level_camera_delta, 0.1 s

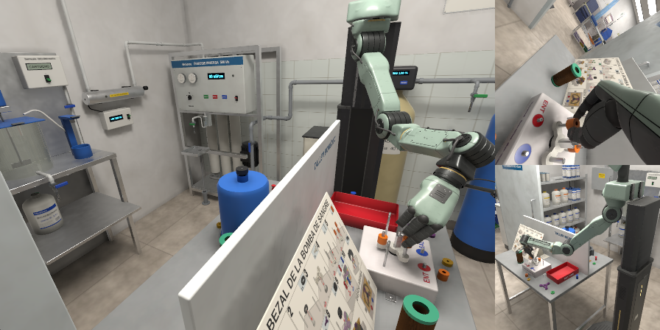R 396 437 508, -27 93 24, -69 -2 -72, 8, tips 20 37 149, 21 74 150, 8 54 76, -14 51 68. Base. Camera 576, -2 38 92, 100 5 0

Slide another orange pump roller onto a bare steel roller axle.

R500508500500500500492t501514496i502486496m500500500r500500500 B500500500
